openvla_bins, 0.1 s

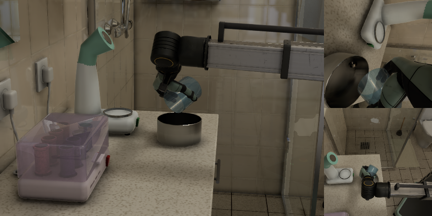R 56 -29 1505, 63 49 60, -69 -1 73, 62, tips 16 7 124, 21 82 125, 4 84 125, -12 86 122. Camera 505, 1 -96 -28

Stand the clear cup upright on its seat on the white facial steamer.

126 126 129 120 128 140 125 128 128 128 128 128 128 128 128 128 128 128 128
